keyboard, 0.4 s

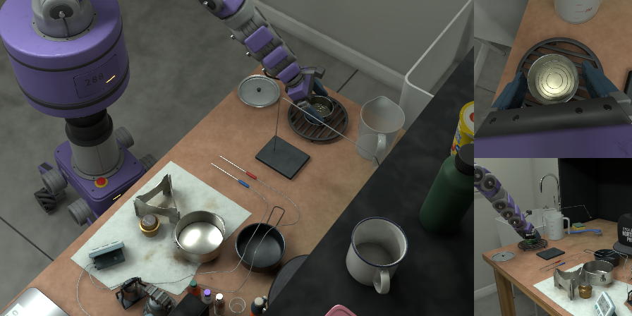R 266 1389 1199, 62 77 -13, -20 0 -98, 94. Base. Camera 2306, 1 81 59, 100 -2 0

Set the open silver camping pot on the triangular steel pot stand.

> a27 r37 s2 e1 B 0 0 0.1
